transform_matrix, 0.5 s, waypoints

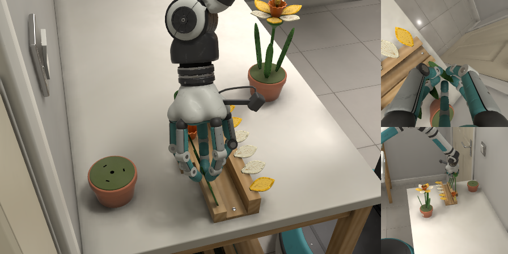R 659 178 121, 5 50 -87, 100 -1 6, 21, tips 0 -19 146, 17 -6 147, 11 15 146, -10 15 147, -16 -6 146. Base. Camera 822 677 704, -20 -71 -68, -96 27 0
matrix: -0.017 0.998 0.054 0.659 0.868 -0.012 0.497 0.178 0.497 0.056 -0.866 0.121; gripper: 0.021; thumb: 0.000 -0.019 0.146; index: 0.017 -0.006 0.147; middle: 0.011 0.015 0.146; ring: -0.010 0.015 0.147; little: -0.016 -0.006 0.146
base: 0.000 0.000 0.000

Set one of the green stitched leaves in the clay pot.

matrix: -0.019 0.998 0.056 0.659 0.867 -0.011 0.498 0.179 0.498 0.058 -0.865 0.116; gripper: 0.000; thumb: 0.000 -0.009 0.147; index: 0.016 -0.005 0.147; middle: 0.006 0.008 0.147; ring: -0.004 0.006 0.146; little: -0.016 -0.005 0.147
